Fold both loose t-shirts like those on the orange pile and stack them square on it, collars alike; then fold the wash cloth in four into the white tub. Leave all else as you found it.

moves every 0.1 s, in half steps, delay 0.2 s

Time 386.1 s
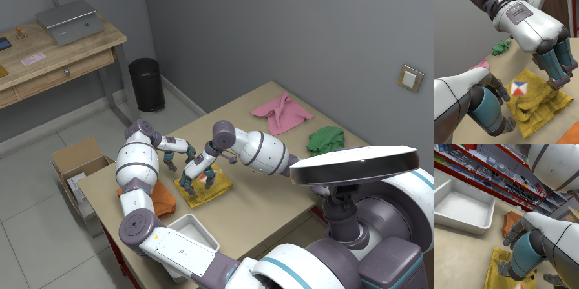C545 R469799495500600500405500468040t522528653i530588654m506588654e591797493 L451799525505600502406505467040t521473653i530412655m506412655e437744410

R500500500
hold
L502500501
R511496502500508500500 L508500507499498502500
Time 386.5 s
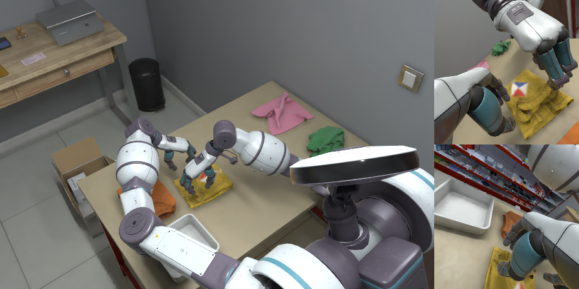C545 R469799495500600500405500468040t522528653i530588654m506588654e591797493 L451799525505600502406505467040t521473653i530412655m506412655e437744410

R521494503500514500500 L516500512
R532490505500522500500 L525498517498498503500
R539488504500526500500 L527498521497498505500
R544488507500528500500 L530500524494498506500
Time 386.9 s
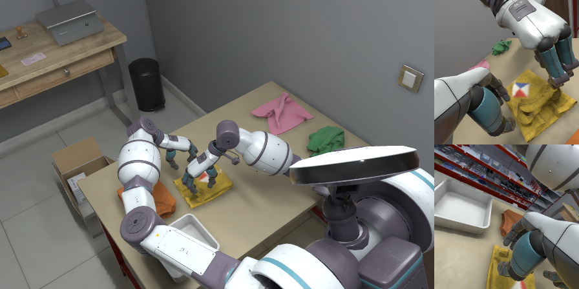C545 R472798495500600500403500477040t522528653i530588655m506588654e595798493 L453799527504600501406504466040t521473653i530412655m506412655e438744412

R547490511500530500500 L533500526495498504500
R546490513500532500500 L535500527497498505500
R546490516500532500500 L536500526497498505500e517488526
R545490515500532500500 L539502525496496507500
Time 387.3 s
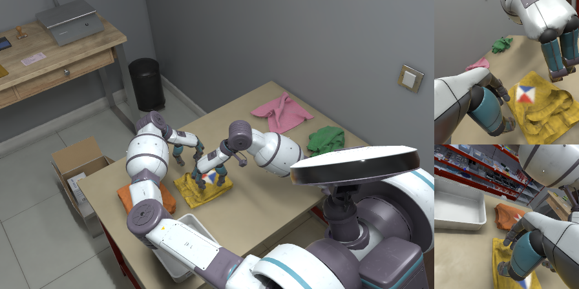C545 R482796497500600500400500498040t522528653i530588655m506588654e604800492 L460799533500600498407499464040t521473653i530412655m506412655e442743418

R547490518500532500500 L543504525496494507500
R547492518500532500500 L547512523496494507500
R548492521500532500500 L550516522496494507500
R547494523499532497500 L549522519496492507500
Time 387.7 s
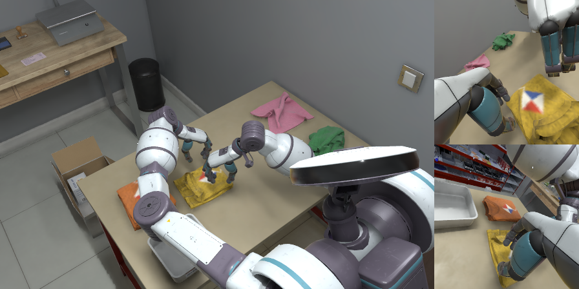C545 R492794501499600500402499522040t522528653i530588655m506588654e612802490 L468800537495600495408494461040t521473653i530412655m506412655e446741423

R544494524501532498500 L546524516495492509500
R542498523501532498500 L538530511496494507500e515500514
R541498522500532500500 L527532509497494505500
R538498522500532500500 L518536506498496503500
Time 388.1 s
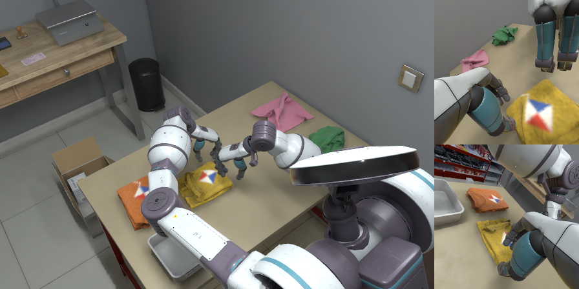C545 R502793506500600500411500547040t522528653i530588655m506588654e618804489 L478806541490599491411486456040t521473653i530412655m506412655e451742427

R536500521501532498500 L513544505
R533500522501530498500 L505544503
R528502523501528498500 L503540502
R522504522501524498500 L502528501
